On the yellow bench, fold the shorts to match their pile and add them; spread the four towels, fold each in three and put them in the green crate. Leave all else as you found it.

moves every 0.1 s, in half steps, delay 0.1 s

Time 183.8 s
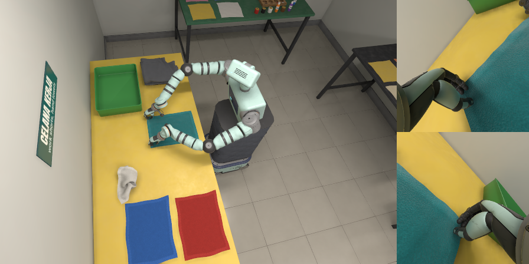C560 R440881489501600500401501487008t513530604i518551605m504550604e506803543 L455881435500600500598500522018t512476604i518445605m503445605e547833412

R507474503500500502500t499490501i500509501m499510502 L506472501t501514500i499485500m500485500
R509450507t499483501i500515501m500517501 L510450500500500502500t500515500i499484499m501482499
R516430510500500502500t500483500i500515500m500516500 L516430497t500510501i500492500m501492500
R523424516501500504500 L522426488500498502500t499504500i500498500m500499500
R529430528499498504500 L528432475499498504500
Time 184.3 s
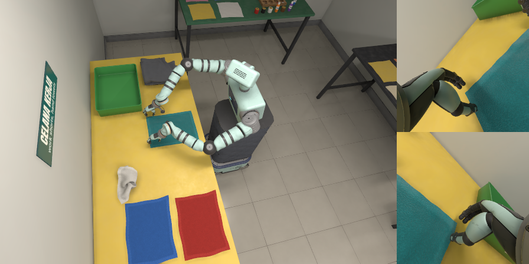C560 R442870490499600500401499487039t512514605i518566606m503566606e507794547 L457870434499600500597501522048t513490604i517430605m504429605e548830408

R532440535499496504500m500502500 L530438462499498504500i500501500
R533444539501496504500 L531444454499498504500i500501500m500501500
R533446541500498502500 L532446452499498504500
R535448541500498502500 L532448450
R536450543500498502500 L532448450498498502500e528472461
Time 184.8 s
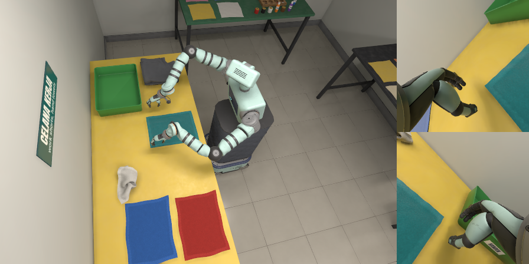C560 R451854500495600499401494485046t513510604i518569605m503569605e511778560 L465854422494600499597506524046t512490604i517431605m503431605e555824395

R536450543500498502500 L532448450
R536448543500498502500 L532448448500498502500
R534450543500498502500 L532450448500498502500
R531456537500500502500 L527456457498500502500
R523466529500500502500 L521466468498500502500
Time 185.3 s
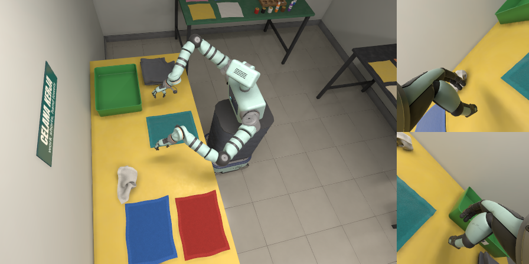C560 R460840512491600498402491483046t513510604i518569605m503569605e518768576 L474840408492600498596508526046t512490604i517431605m503431605e564817384

R513480516 L513478482
R505492507
L502498500
hold
hold
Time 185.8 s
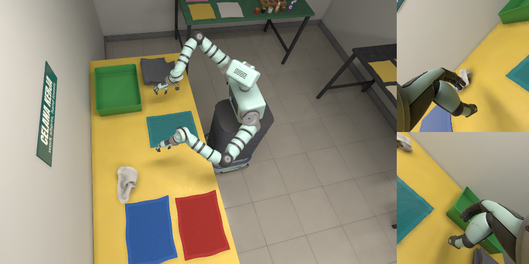C560 R462837515491600499402491483046t513510604i518569605m503569605e522766581 L476837404491600498596509526046t512490604i517431605m503431605e568815381

hold
hold
R502496500
R502496500
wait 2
B500501499
B500505492
B500512479
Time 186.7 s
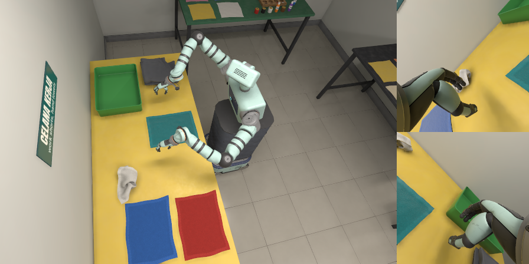C560 R462837515491600499402491483046t513510604i518569605m503569605e522766580 L475837405491600497596509525046t512490604i517431605m503431605e568815381

B501520465
B502527453
B502533443
B502537436
B503540430
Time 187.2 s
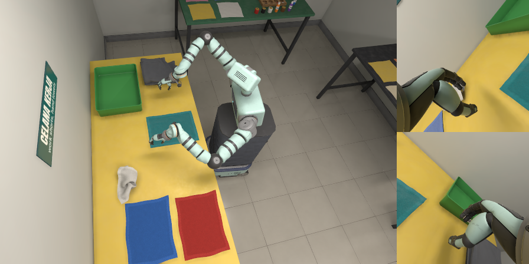C560 R468837527491600500400491500046t513510604i518569605m503569605e536766582 L463837417491600499599509509046t512490604i517431605m503431605e552815378

B503541428
B503540429
B503538433
B503535439
B502530447
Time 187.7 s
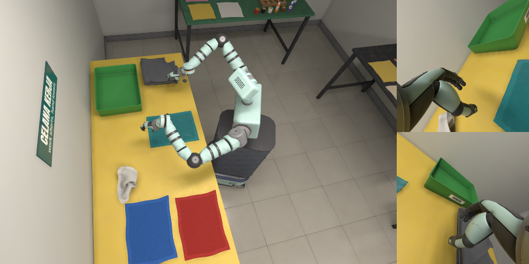C560 R482837544491600503404491527046t513510604i518569605m503569605e562766579 L447837439491600502598509482046t512490604i517431605m503431605e523815379

B501524458
B500517471
B500509485
hold
hold
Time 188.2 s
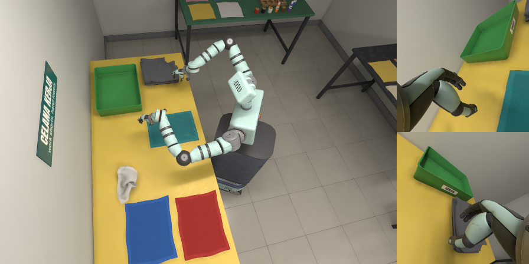C560 R489837550492600504408491538046t513510604i518569605m503569605e575766575 L442837450491600503595509470046t512490604i517431605m503431605e508815382

hold
hold
hold
L503496481
L506496463
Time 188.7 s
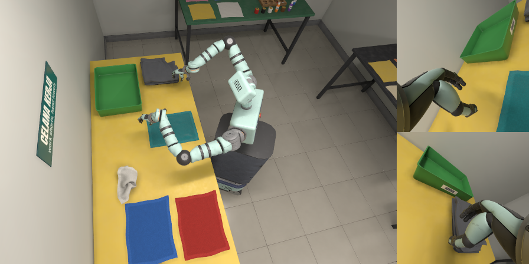C560 R489837551492600504408491538046t513510604i518569605m503569605e575766575 L443837450491600503595509470046t512490604i517431605m503431605e508815382

L507498444500498500500
L506496428
L505498422500498500500
L505498422500496500500
L503498422
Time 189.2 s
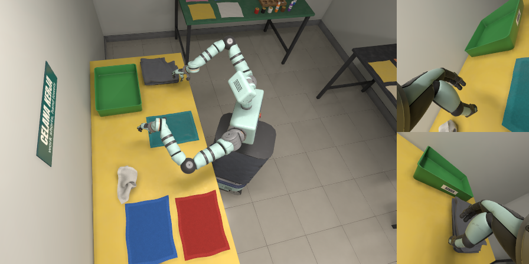C560 R489837551492600504408491538046t513510604i518569605m503569605e575766575 L444837432491600503596510472046t512490604i517431605m503431605e514814369

L503498422500498500500
L503498422500498500500
L501498423500496498500
L499496423
L499496423498498500500
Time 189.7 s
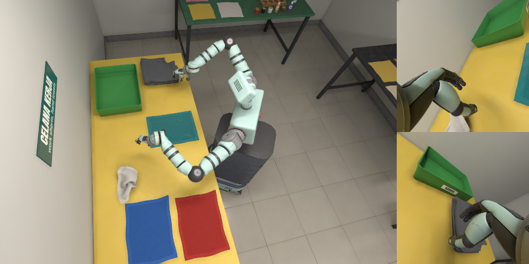C560 R489837551492600504408491538046t513510604i518569605m503569605e575766575 L444838410491600503596509475046t512490604i517431605m503431605e525810356

L499498423498496500500
L499498423500496500500
L499500423
L497500423500496500500
L495502424
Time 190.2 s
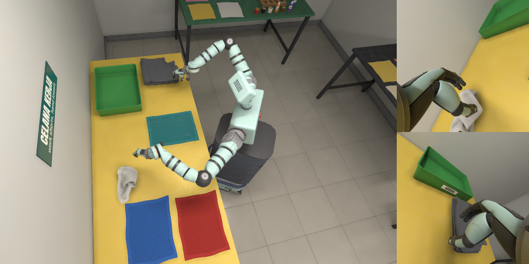C560 R489837551492600504408491538046t513510604i518569605m503569605e575766575 L443838388491600502597509477046t512490604i517431605m503431605e534805348

L493506424498496500500
L493510424498494500500
L492512426500494500500
L488516427500496500500
L486518429498496500500
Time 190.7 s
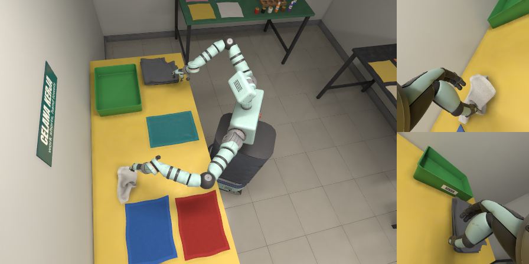C560 R489837551492600504408491538046t513510604i518569605m503569605e575766575 L441841367491600502598509481046t512490604i517431605m503431605e539804345

L484520432498494500500
L482522432498494500500
L480524432498494500500
L479524437
L483520450498496502500
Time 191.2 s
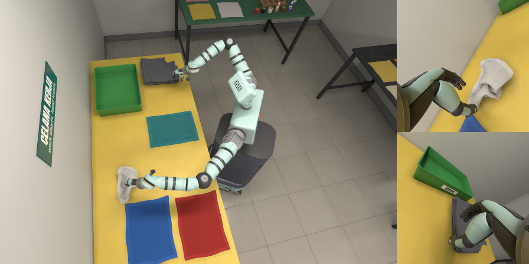C560 R489837551492600504408491538046t513510604i518569605m503569605e575766575 L435849347492600502599508486046t512490604i517431605m503431605e535811348

L488514466498496502500
L495504483
L502498498
hold
hold
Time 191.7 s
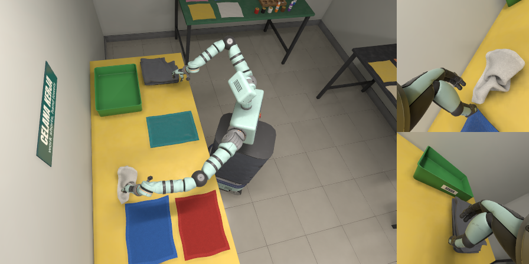C560 R489837551492600504408491538046t513510604i518569605m503569605e575766575 L432852340491600501599509487046t512490604i517431605m503431605e530815351

hold
hold
L505494503
L505494505
hold
hold
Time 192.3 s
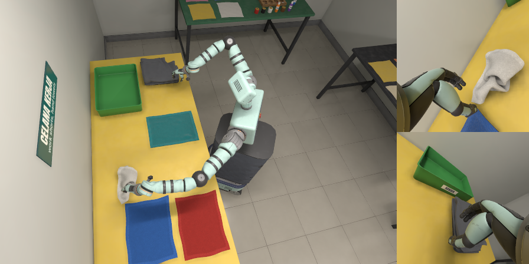C560 R489837551492600504408491538046t513510604i518569605m503569605e575766575 L433852341491600501599509487046t512490604i517431605m503431605e531815351

hold
R502496502 L502494502
R504494501e498508500 L504492501e494504503
Re501514504 Le496508499
R502496502e503520504 Le495514497
Re503524504 L502494502500500500500e493516497
R502494502e505528505 L502492502e493518497
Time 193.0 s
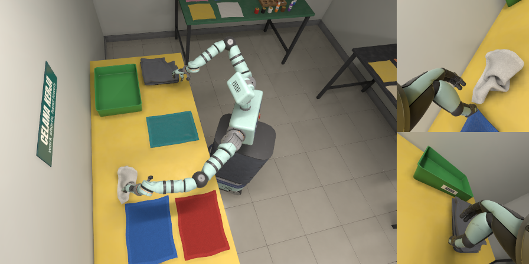C560 R490837551492600504408491538046t513510604i518569605m503569605e576768575 L433852340491600501599509487046t512490604i517431605m503431605e531816350

Re505530507 Le495520497
Re503534508 Le494522499
Re501536506 Le492522499
Re501538506 Le492524501
Re499538506 L504496501e490524504
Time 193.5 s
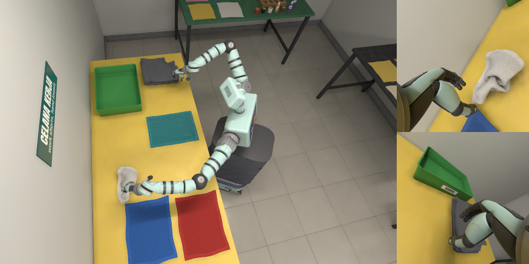C560 R489836551492600504408491538046t513510604i518569605m503569605e578777578 L433851340491600501599509487046t512490604i517431605m503431605e530821349

R502496500e497536507 Le490522504
R504498499e497532505 L504496501e490520504
R504498501e496526503 Le491520506
R502500502e494522501 L504498501e491518506
Re492516501 Le492514503
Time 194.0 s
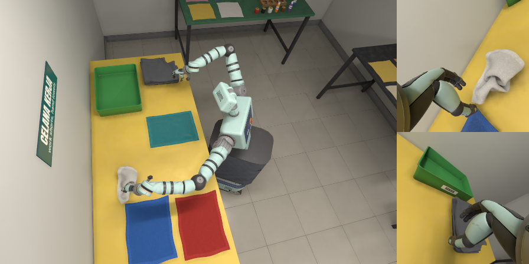C560 R489837551492600504408491538046t513510604i518569605m503569605e579786580 L432851341491600501599509487046t512490604i517431605m503431605e529826349

hold
hold
hold
hold
hold
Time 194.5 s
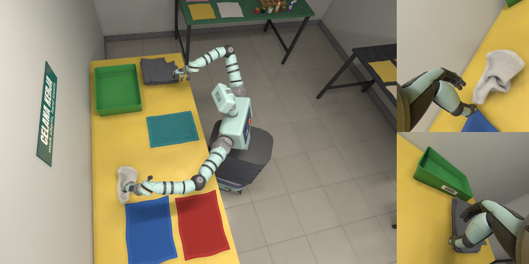C560 R490837550491600504408491538046t513510604i518569605m503569605e579788580 L433851341491600501599509487046t512490604i517431605m503431605e529827349

hold
hold
L505496505 B499502499
L505496507 B498504499
L505498507 B498505499
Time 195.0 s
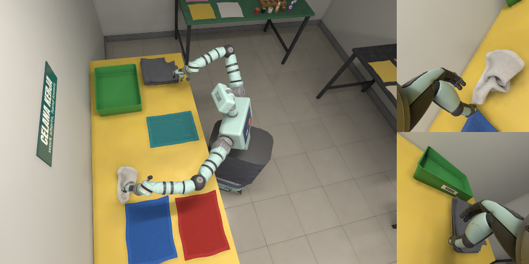C560 R489837551492600504408491538046t513510604i518569605m503569605e579788580 L432851341491600501599509487046t512490604i517431605m503431605e529827349

L506500511 B497506499
L505498515 B496508498
L507496517500498500500 B496510498
L507498517 B495511498
L505500519 B494512498
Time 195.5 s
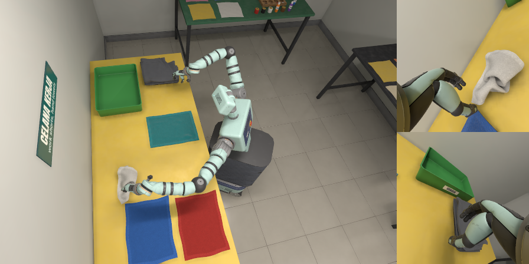C560 R491837547492600504408491539046t513510604i518569605m503569605e580788576 L432851341491600501599509488046t512490604i517431605m503431605e530825345

L506496521 B494512498
L506496523500498500500 B494513497
L506496525 B494514497
L506498523 B493514497
L506498523 B493514497
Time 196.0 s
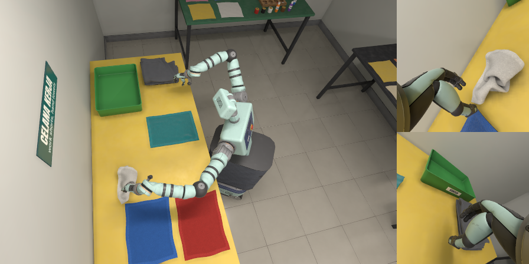C560 R493837540492600504409491539046t513510604i518569605m503569605e582788568 L433851341491600501599509488046t512490604i517431605m503431605e531823338

L508496523 B494514497
L508496523500498500500 B494514497
L506498523 B493514497
L506496523 B494513498
L505496519 B494512498
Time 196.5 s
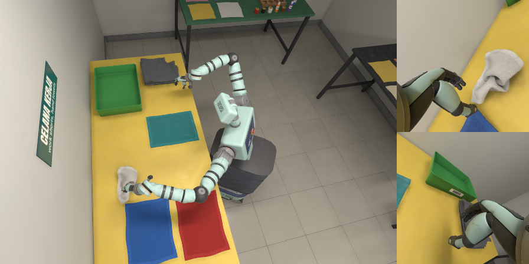C560 R494837533492600504409491541046t513510604i518569605m503569605e585788560 L433852341492600501599508487046t512490604i517431605m503431605e532822330

L505498519 B495512498
L505496517500498502500 B495511498
L505496515 B496509498
L506496513 B497507498
L506496511500500500500 B497506498
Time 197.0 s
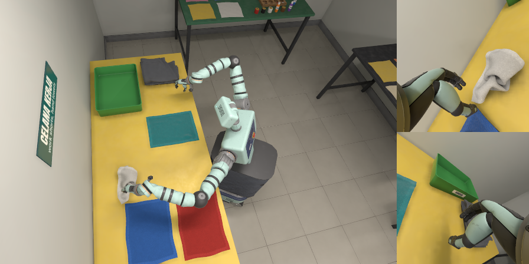C560 R496837527492600504409491541046t513510604i518569605m503569605e586788554 L433852340491600501599509488046t512490604i517431605m503431605e532822324

L504496510 B498504499
L505496505 B499503500
hold
hold
hold
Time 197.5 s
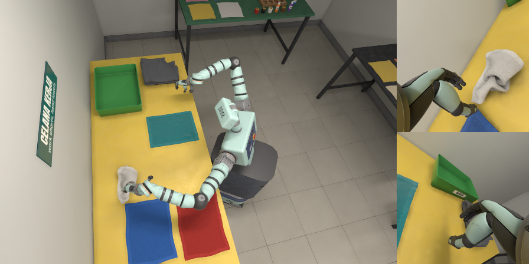C560 R496837525492600504409491542046t513510604i518569605m503569605e587788551 L433852340491600501599509488046t512490604i517431605m503431605e531822322

L496502499500496500500t500499500i500501500m500501500
L485508494500494498500
L472516492499490496500
L462524492499486494500
L461528494499484494500
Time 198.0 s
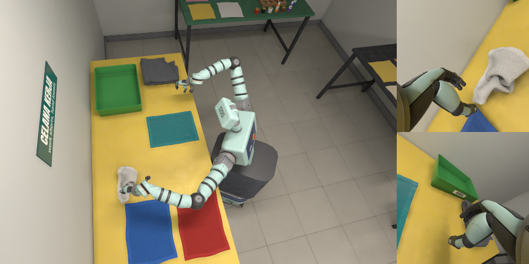C560 R497837525492600504409491542046t513510604i518569605m503569605e587788551 L429854339493600501599507492045t512490604i517432605m503432605e526829324

L465528496499482494500
L473532496499484494500
L479540495499486494500
L485544496
L489544498
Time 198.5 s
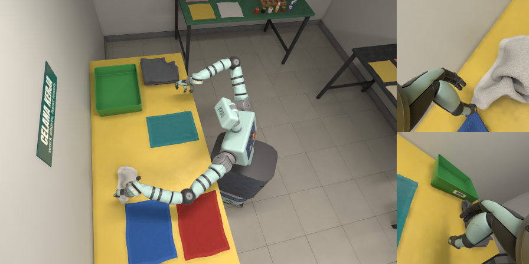C560 R496837525492600504409491542046t513510604i518569605m503569605e587788551 L419864337500600501600500507045t512489604i517432605m503432605e514838332

L496536499
L500524500
L504510499
hold
hold
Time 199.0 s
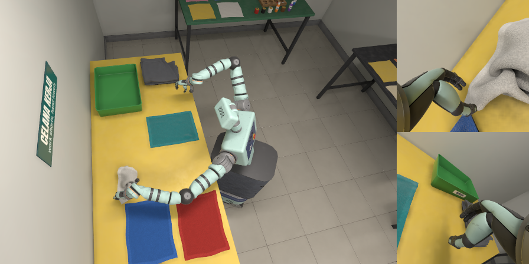C560 R496837525492600504409491542046t513510604i518569605m503569605e587788551 L417874337500600500600500508045t512489604i517432605m503432605e514842333

hold
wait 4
L502502500
L502510500500502500500
L500518502500506500500
L500524502498508500500
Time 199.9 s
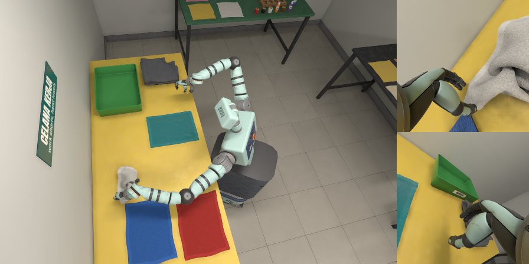C560 R496837525492600504409491542046t513510604i518569605m503569605e587788551 L417875336500600500600500507045t512489604i517432605m503432605e514842333

L500522502498506500500
L500512502500504500500
L502504502
hold
L504496501
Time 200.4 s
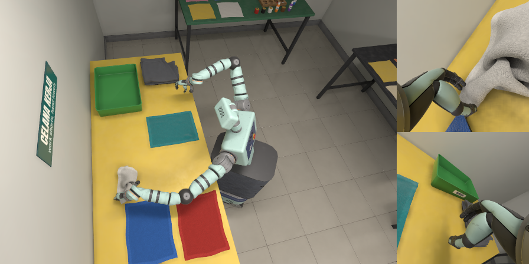C560 R496837525492600504409491542046t513510604i518569605m503569605e587788551 L417881337500600500600500502045t512489604i517432605m503432605e513845334

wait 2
L504498501
L504500501
L502502502
L502502502
L504502501
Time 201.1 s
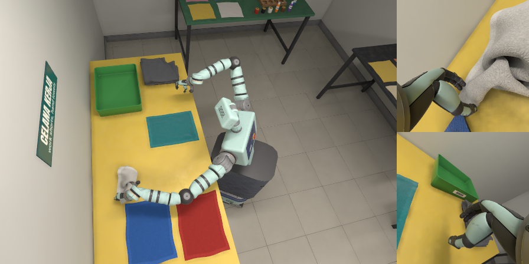C560 R497837525492600504409491542046t513510604i518569605m503569605e587788551 L417881337500600500600500502044t512489604i517432605m503432605e513845334

hold
L502502500i501501500
hold
hold
L504504501
Lt500499501i500501501
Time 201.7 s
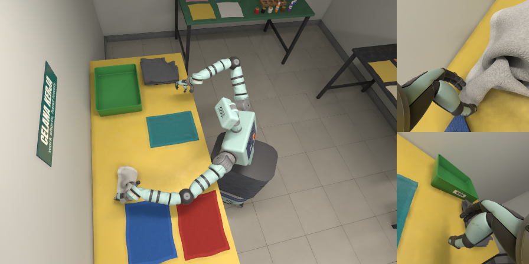C560 R497837525492600504409491542046t513510604i518569605m503569605e587788551 L417881337500600500600500502044t512489604i518432605m503433605e513845334

hold
hold
Lt500495500i500506500m500505500
hold
Lm500505500
Lt500495499i500506499m500505500
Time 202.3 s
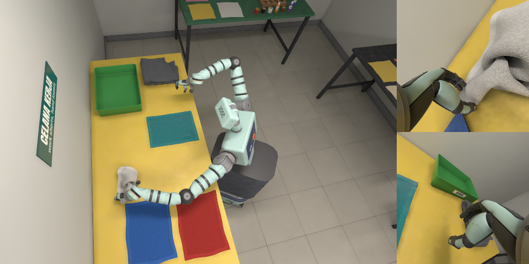C560 R497837525492600504409491542046t513510604i518569605m503569605e587788551 L417881337499600500600501502038t512486605i518435606m503435605e513845334

Li500506499m500505500
Lt500496500i500506500m500505500
Lt500497500m500504500
Lt500497500i500504500m500504500
Lt500496500i500505500m500504500
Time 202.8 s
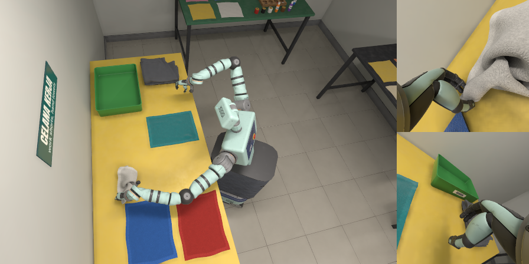C560 R497837525492600504409491542046t513510604i518569605m503569605e587788551 L417881337499600500600501502027t513481604i518441605m503442605e513845334

Lt500496500i500505500m500504500
Lt500496500i500505500m500504500
Lt500496500i500505500m500504500
Lt500496500i500505500m500504500
Lt500496500i500505500m500504501
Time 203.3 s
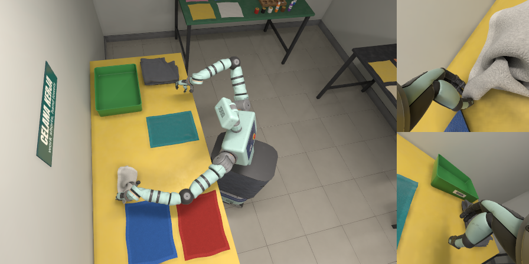C560 R497837525492600504409491542046t513510604i518569605m503569605e587788551 L417881337499600500600501502016t513476604i518447605m503447605e513845334

Lt500496500i500506500m500504501
Lt500496500i500506500m500504500
Lt500495500i500506500m500505500
Lt500495500i500507499m500505500
Lt500494500i500503500m500505500
